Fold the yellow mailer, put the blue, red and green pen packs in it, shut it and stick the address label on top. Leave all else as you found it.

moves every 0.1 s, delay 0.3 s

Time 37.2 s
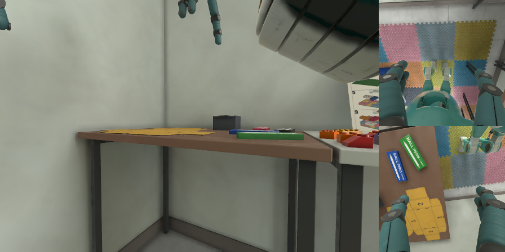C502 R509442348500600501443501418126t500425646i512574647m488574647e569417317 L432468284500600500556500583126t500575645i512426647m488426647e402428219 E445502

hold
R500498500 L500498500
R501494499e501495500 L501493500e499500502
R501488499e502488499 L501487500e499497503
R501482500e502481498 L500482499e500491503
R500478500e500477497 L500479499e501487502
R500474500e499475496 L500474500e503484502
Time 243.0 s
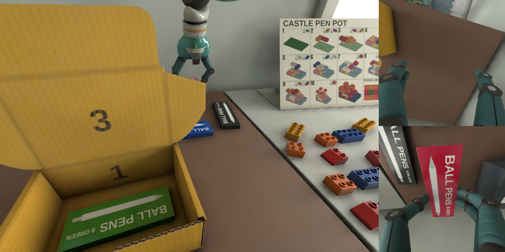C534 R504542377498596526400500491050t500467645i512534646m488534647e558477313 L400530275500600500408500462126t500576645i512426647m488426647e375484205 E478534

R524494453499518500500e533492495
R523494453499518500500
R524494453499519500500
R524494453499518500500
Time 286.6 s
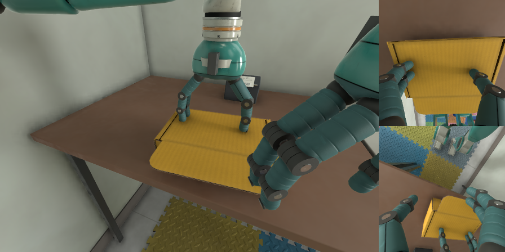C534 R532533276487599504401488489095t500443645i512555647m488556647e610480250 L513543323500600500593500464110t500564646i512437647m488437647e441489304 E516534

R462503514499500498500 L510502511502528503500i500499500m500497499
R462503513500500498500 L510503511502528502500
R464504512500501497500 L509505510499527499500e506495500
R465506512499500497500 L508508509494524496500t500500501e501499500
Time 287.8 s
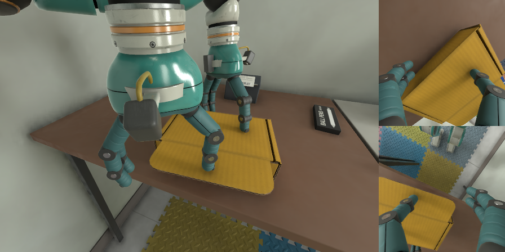C535 R493543289501600500401501490095t500443645i512555647m488556647e565484272 L520547331511598485547481414111t500565645i512437647m488438646e449488303 E516534

R500520497
R500521496t500502501
R500521496
R500520497t500502501e501508497 L500502500t500498500
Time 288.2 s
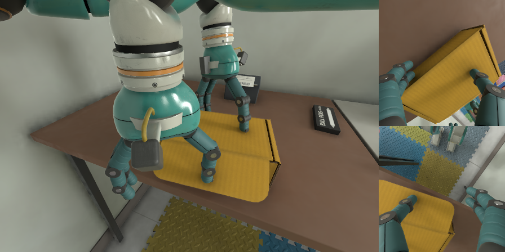C534 R493550289502600500401502489097t500442645i512555647m488556647e564488271 L519547331513598484554479418111t500565646i512437647m488438646e446489303 E516534

R500515500
Lt500497501
R501502501
hold
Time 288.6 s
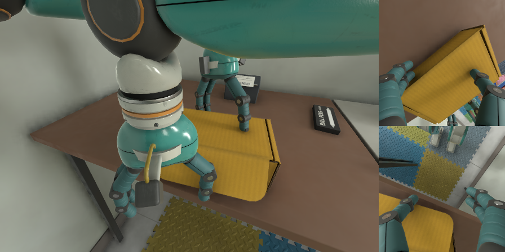C534 R492558287501600500401501490094t500444646i512555647m488556647e564492270 L519547331513598484554479419111t500565645i512437647m488438646e446489304 E516534

hold
Rt500499499 L500498505494494494500
Rt500498499 L500493509487487489500
L502493513491480491500t500499500
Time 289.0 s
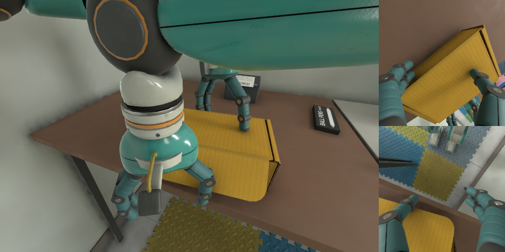C534 R492560287501600500401501490094t500445646i512555647m488556647e564493270 L519547331513598484554479418110t500565645i512437647m488438646e446489303 E516534

L504497512497474496500t500501499
L505500512500472499500
Rt500499500 L505501512500472501500
L506503510502475505500t500501500m500501501e501496501
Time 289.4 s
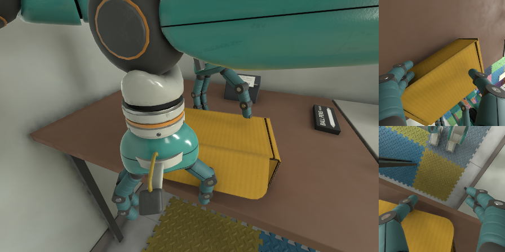C534 R492560287501600500401501490095t500444645i512555647m488556647e564493269 L520545334529593477567463436108t500562646i512437647m488437646e443491303 E516534

L507505508503479510500
L508509503504488517500
R501500500 L508513499505497522500m500503501
R501495503 L505510495504504515500
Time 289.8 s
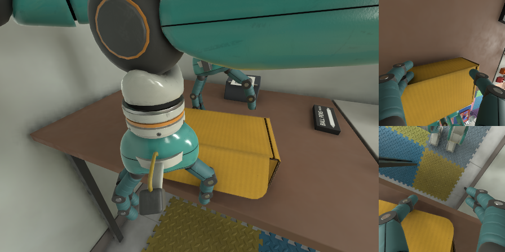C534 R492560287501600500401501490095t500443645i512555647m488556647e564493269 L522546340531595491588468466111t500564645i512437647m488435646e441492303 E516534

R501489506 L501505494502508505500m500504501
R502484510 L498502495
R503480512t500499500
R504478514 Lm500503500
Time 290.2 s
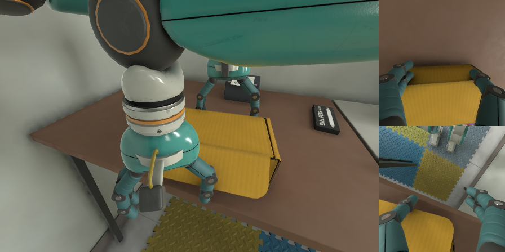C534 R493558288500600500400500490095t500443645i512555647m488556647e564492269 L523550340509600498594491467111t500564645i512437647m488435647e453488303 E516534

R505477515
R505477516t500497500 L499502498499501500500
R505479517 Lt500499500
R506483520t500497500
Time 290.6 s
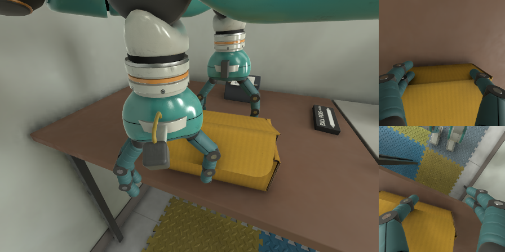C534 R494550292500600500400500490094t500445646i512555647m488556647e565488271 L523550339509600498593491464111t500565645i512437647m488437647e453488303 E516534

R507489522
R506494521 Lt500498501
R505498518 Lm500501501
R503499511 Lt500497501
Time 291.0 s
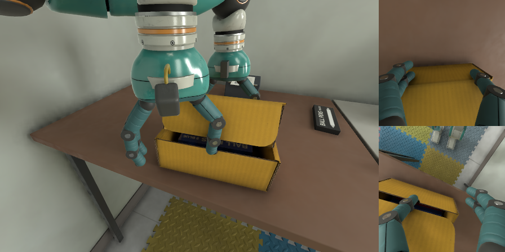C534 R496542299500600500401500490095t500444646i512555647m488556647e565483272 L523550339509600498593491464111t500565645i512437647m488438646e454488303 E516534

R501499501
R496496484
R492492468t500498499
R491486461 Lt500498500m500501500
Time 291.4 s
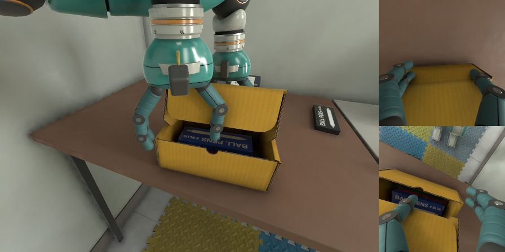C534 R497541305500600500401500490095t500443646i512555647m488556647e564481273 L523550339509600498593490464110t500565646i512437647m488437647e454488302 E516534

R493480463
R499472473t500501500e505485502
R504467484500504500500 Lm500499500
R512473498501522504500
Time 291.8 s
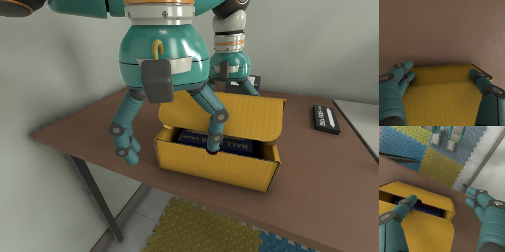C534 R494536292500600501401500490097t500442645i512555647m488556647e566481272 L523550339509600497593490464109t500563646i512437647m488438647e453488303 E516534

R517483508503541508500t500501500
R520489513504550510500 Lt500501500
R519489515505552510500
R519489514505552509500
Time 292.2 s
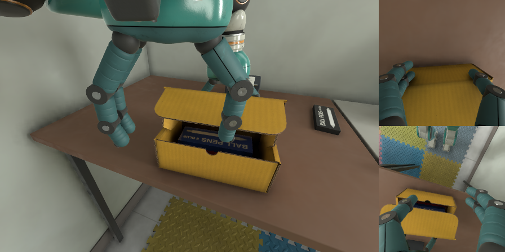C534 R498524288497600503401496512096t500442645i512555647m488556647e570475272 L523550339509600497593490464108t500563646i512437647m488438647e453488303 E516534

R519490514505552509500 Lt500501500
R519490514505552510500
R519489514505552510500
R518489514505552509500
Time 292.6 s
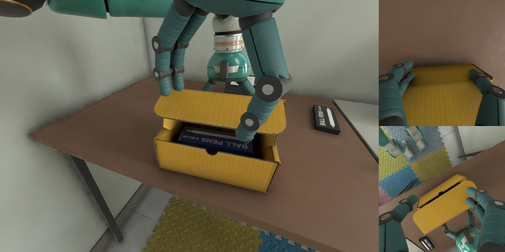C534 R506519294489598516439481577096t500443645i512555647m488556647e582477269 L523550339509600497593490464109t500563646i512437647m488437647e453488303 E516534

R516490513505548508500e505496498 Lt500501500
R510494508503530505500e504493499
R504498503501511502500e502495500
hold
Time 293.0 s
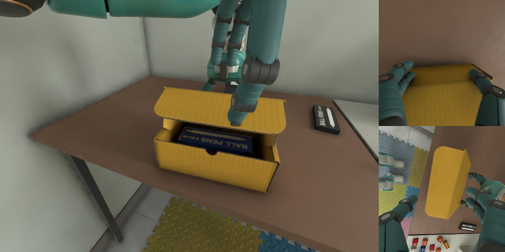C534 R514514300494595531512470595096t500443645i512555647m488556647e587479266 L523550339509600497593490464109t500564646i512437647m488437647e453488303 E516534

hold
hold
hold
R499500500
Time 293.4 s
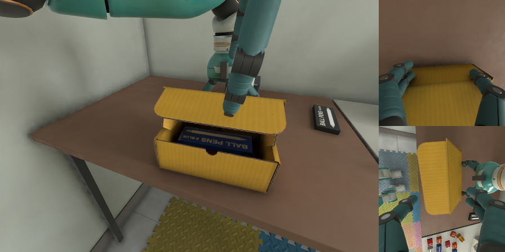C534 R516513302496594533530470590096t500443645i512555647m488556647e588477266 L523550339509600497593490464110t500564646i512437647m488437647e453488303 E516534

R499499500
Lt500499500
hold
hold
R505504514504502499500
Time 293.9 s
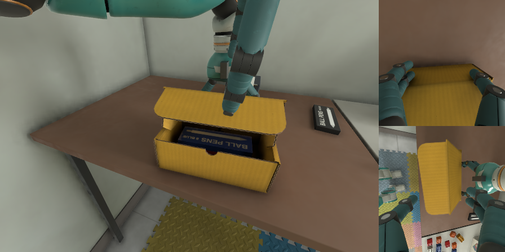C534 R516513302496594533530469590096t500443645i512555647m488556647e588477266 L523550339509600497593490464110t500564646i512437647m488437647e453488303 E516534

R509510525507503499500
R506525515505502499500
R501537499 Lt500500499
R498540492
R498536494
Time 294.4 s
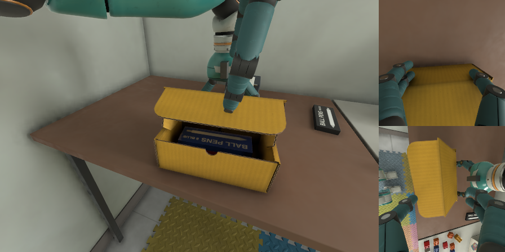C534 R518515307498593538532465588096t500443645i512555647m488556647e589478265 L523550339509600497593490464110t500564646i512437647m488437647e453488303 E516534

R499532498 Lt500501501
R501528502t500502501 Lt500501501
R502520506t500505501i500497500m500497500
R503511509t500509501i500494501m500494501
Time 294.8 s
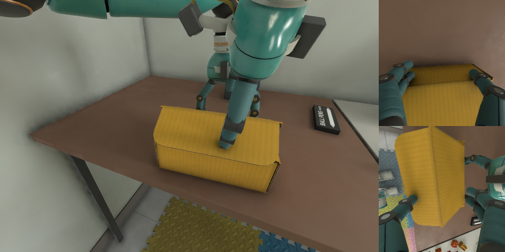C534 R518531306499592539532463587096t500443645i512555647m488556647e589487263 L523550339509600497593490464109t500564645i512437647m488437647e453488303 E516534

R502500509499499501500t500507501i500495501m500495501
R502491507497499501500e501490503
R502488508494499502500t500505500i500498500m500498500
R502489509492499502500i500498500
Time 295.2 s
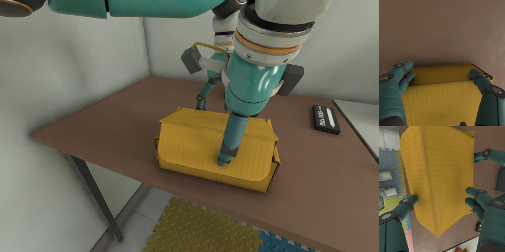C534 R518540308499592539532463587092t500444646i512553647m488553647e589492261 L523550339509600497593490464110t500564646i512437647m488437647e453488303 E516534

R503490510492499502500t500505500m500498500 Lm500500499
R503490511492499503500t500506500i500497500m500497500 Lt500500499
R503491512491499503500t500507500 Lm500499499
R503493511492499502500i500497500m500497500
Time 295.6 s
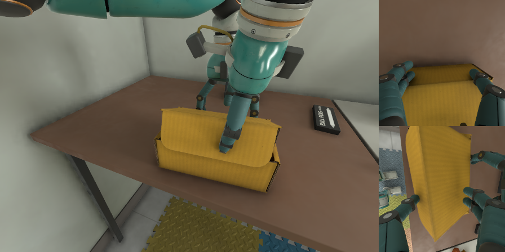C534 R519536311496595531531472591085t500447646i512550647m488550647e589488263 L523550339509600497593490464110t500564646i512437647m488437647e453488303 E516534

R501499507494499502500t500507500i500497499m500497499 Lm500499500
R500506503
R500509499500500500500i500499500m500499500
R499510497502500499500
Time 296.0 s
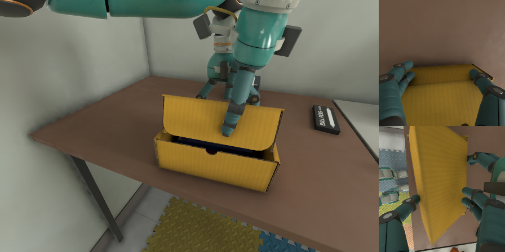C534 R520533315491598519531485594081t500449646i512547647m488547647e587485265 L523550339509600497593490464110t500564645i512437647m488437646e453488303 E516534

R499510495503501499500t500509500i500496500m500496500
R499510494
R499508494t500510500i500495500m500495500
R499507496499500500500t500511499i500493499m500493499 Lt500500501
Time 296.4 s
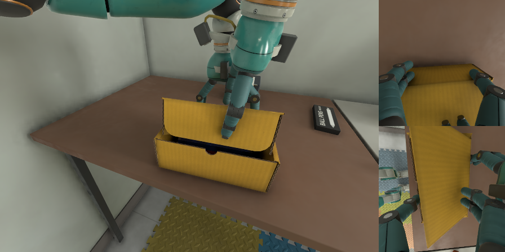C534 R520536315491598517530487594077t500451645i512545647m488545647e587487264 L523550339509600497593490464110t500564645i512437647m488437646e453488303 E516534

R499505497
Rt500506500i500498500m500495500
Rt500505500
hold
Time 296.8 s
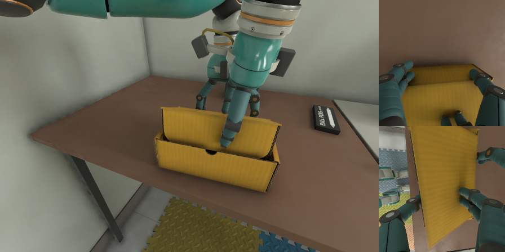C534 R519539313491598519531485594068t500456646i512540647m488543646e587489263 L523550339509600497593491464110t500564645i512437647m488437646e453488303 E516534

Lt500501500
Lm500500501
R500503499
R499505497496499502500t500503499i500499500m500496500
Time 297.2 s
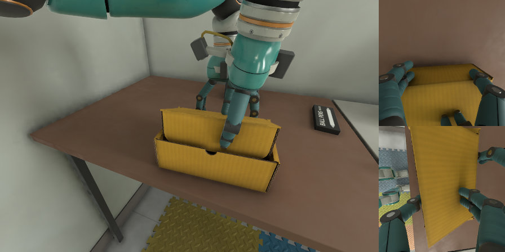C534 R519539312492598519531485594068t500457646i512540646m488544646e587489263 L523550339509600497593490464110t500564646i512437647m488437646e453488303 E516534

R498508494493499503500t500499500i500503500m500499501 Lt500500499
R498509494490499503500t500495500i500506500m500502501
R498508495488498503500t500496500i500506500m500501501
R498507497489498503500t500496500
R498506499492499503500t500498500 Lm500501500
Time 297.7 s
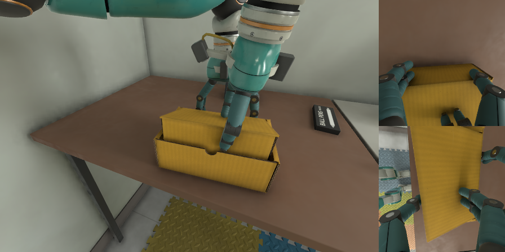C534 R519541311490598515530488595071t500456645i512541646m488546646e587490263 L523550339509600497593490464110t500564646i512437647m488436647e453488303 E516534

R499504499495499502500 Lm500501499
Lt500501500
hold
Rt500501500m500497501
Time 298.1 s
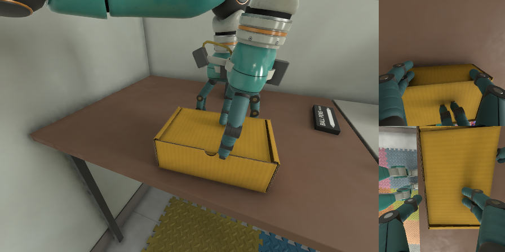C534 R518543310486599502529502596079t500451646i512546647m488548646e585491264 L523550339509600497593490464110t500564645i512437647m488437647e453488303 E516534

R499501499t500505500i500496500m500494501 L501499502
R500485497498499501500i500495500e502490502 L503495509
R503469495499496501500i500495500m500493500e506481503 L502489516501503500500t500496500i500504500m500505500
R516472496500486500500t500502500i500495500m500495500 L488481517501517500500t500488500i500512500m500513500
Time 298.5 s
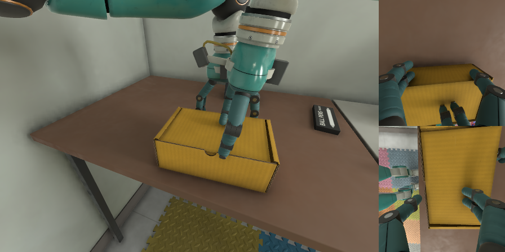C534 R518543310486599501528503596079t500452646i512546646m488549646e585491264 L523550339509600497593490464110t500564645i512437647m488438646e453488303 E516534

R528489495501476498500t500504500i500495500m500495500 L471479513501532500500t500488500i500512500m500513500
R534497496501471498500t500504500m500496500 L462477512502539499500t500491500i500512500m500513500
R535497496501470498500t500501500i500499500m500499500 L462477511502541499500t500495500i500512500m500513500
R535497496502471498500t500504500i500496500m500496500 L464481508502541500500t500496500i500512500m500511500e472486505
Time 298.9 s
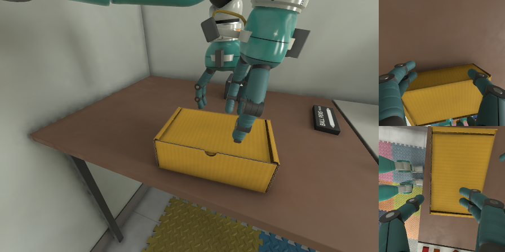C534 R523534308486599499514503599068t500456646i512541646m488542647e588486264 L520544345509600496585491448096t500558645i512443647m488445646e455485303 E516534

R535498496502471498500t500502500i500499500m500499500 L467485506502541500500t500494500i500510500m500505500e474487504
R535498496502471498500t500504500i500497500m500497500 L468490505501541499500t500492500i500505500m500504500
R534498496502471498500t500501500i500501500m500500499 L469492504501541500500t500491500i500503500
R534497496502470498500t500499500m500501500 L470492503502540500500t500501500
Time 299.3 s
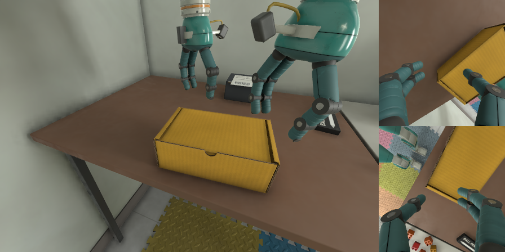C534 R538532306490600497471500596061t500460646i512537647m488538647e597483259 L504535348507600495540493409075t500550645i512457647m488459646e442479306 E516534

R534497496502470498500t500499500m500501500 L471493502502540499500t500498500i500506500m500505500
R535498496502471497500 L470494502501541500500i500501500m500501500
R535498496502471497500 L470494502501541500500t500494500i500502500m500502500
R535498496502471498500 L472496497502541499500t500497500i500498500m500498500e474493496
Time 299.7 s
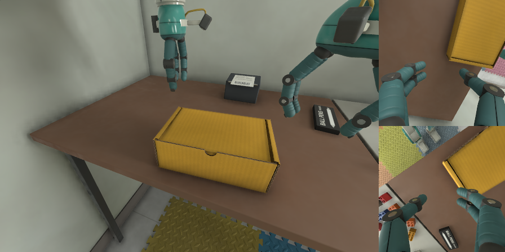C534 R553531304495600497432498574059t500461646i512537647m488538646e606480253 L491531350504600495481496402066t500544645i512461647m488462646e432476306 E516534

R532497496502473498500 L473499490502541499500t500498500i500501500m500501500
R520498497501483499500 L473500485502541500500t500498500i500499500m500499500
R506500499500493500500 L474501483501540500500i500499500m500499500
R500500501 L474502482501540500500t500499500
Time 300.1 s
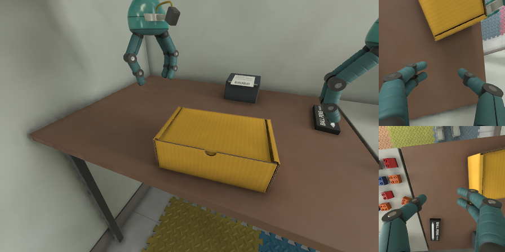C534 R568530303499600500408499539060t500461646i512537647m488538646e614477246 L478529349502600496427499431060t500541645i512463647m488463646e421474305 E516534

L474502482501540499500
L474502482501541499500
L476502484501538500500e473492486
L486501490501524500500
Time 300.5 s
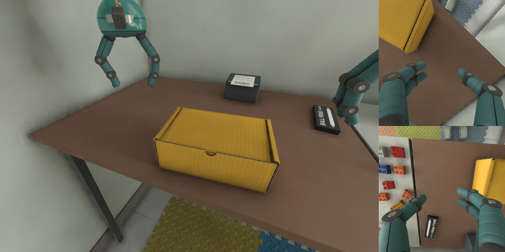C534 R572529302500600500404499528060t500461646i512537647m488538646e616476243 L466529342500600498401500485059t500539645i512463647m488463646e407473300 E516534

R500501500
L500501500
hold
hold
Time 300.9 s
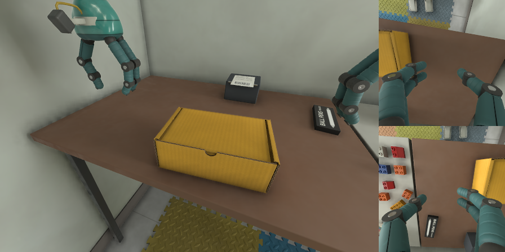C534 R572529302500600500404500529060t500461646i512537647m488538646e616476243 L459530336500600500404500529060t500539645i512462647m488462646e396471295 E516534

hold
R493499514506509504500t500508500i500492500m500492500 Lt500492500i500508500m500508500
R487499529512518508500t500512500i500488500m500488500 L500500500t500488500i500512500m500512500
R484500534514521509500t500512500m500488500 Lt500488500i500512500m500512500
R484499534515521509500t500503499i500497499m500497499 Lt500488500i500512500m500512500
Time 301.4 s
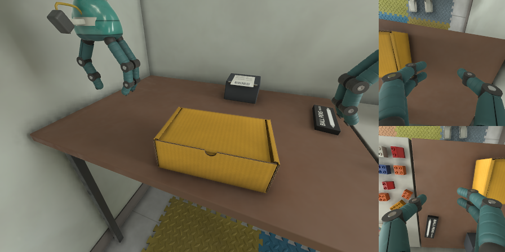C534 R572530302500600500404500529060t500461646i512537647m488538646e616476243 L458530337500600500404500529060t500539645i512462647m488462646e396471295 E516534

R484499534515522509500t500503500i500497500m500498500e496508503 Lt500488500i500512500m500512500
R483499534515521510500t500503499i500498500m500498500 Lt500488500i500512500m500512500
R483499534515521510500t500507499i500495500m500495500 Lt500498500i500502500m500501500
R483500534515521509500t500501500i500499500m500499500 Lt500495498i500504498m500503499
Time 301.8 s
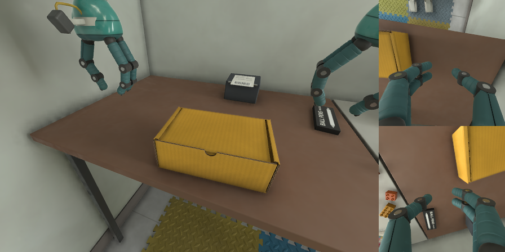C534 R565529316490597521417480553038t500472646i512527646m488527646e614480244 L458530336500600500404500529035t500527646i512475647m488475646e396471295 E516534

R483502536515521509500t500504499i500497499m500497499 Lt500498500i500502500m500502500
R481505538515521510500t500498501i500501500m500500501 Lt500495499i500504499m500504499
R480508540515521510500 Lt500496499i500504499m500504499
R479510541515521509500t500497501m500501501 Lt500498500i500502500m500502500
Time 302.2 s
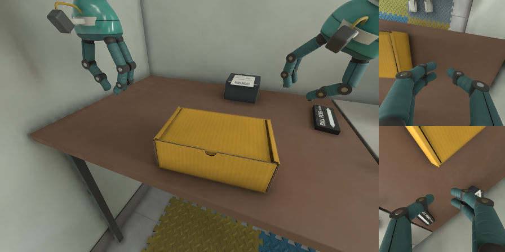C534 R558528332488588545442457569031t500476645i512524646m488525646e611485247 L458530336500600500404500529018t500518645i512483647m488482646e396471295 E516534

R479511542515522509500 Lt500500501i500500501m500500501
R478511542515522509500 Lt500498500i500502500m500501500
R478511543515522509500 Lt500501500i500499500m500499500
R480510540514520509500 Lt500497499i500503499m500503499
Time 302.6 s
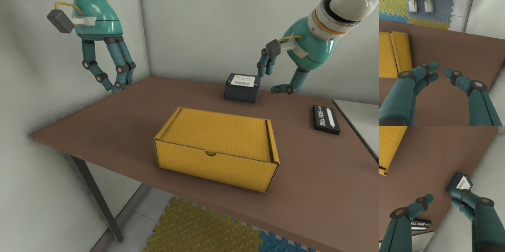C534 R550531350494575566472435571033t500475646i512525646m488525647e600495253 L458530336500600500404500528009t500513644i512487646m488486646e396471295 E516534

R487506524509512505500 Lt500501501i500500501m500501501
Lt500499500i500501500m500501500
Lt500497499i500502499m500502499
Lt500501500i500501500m500501500
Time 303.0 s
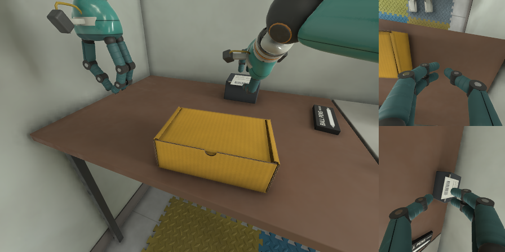C534 R541536368507560580504420560034t500474646i512525646m488525647e579504260 L458530336500600500404500529009t500513645i512487646m488486646e396471295 E516534

Li500500501
Lt500502501i500499501
R502504504500501500500
R504511510
